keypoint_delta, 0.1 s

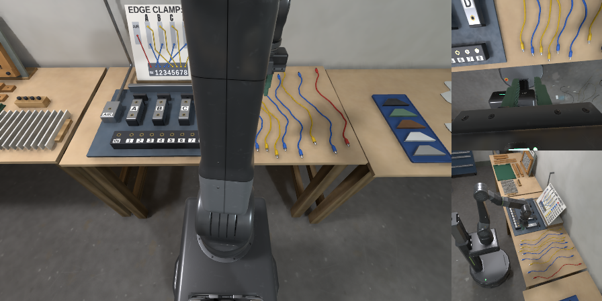R 102 414 508, -1 99 -10, 100 1 0, 26. Base. Head 0 55. Camera 1514, 0 82 57, 100 0 0

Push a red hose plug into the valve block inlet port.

R511502502502500497502499497 B500500500
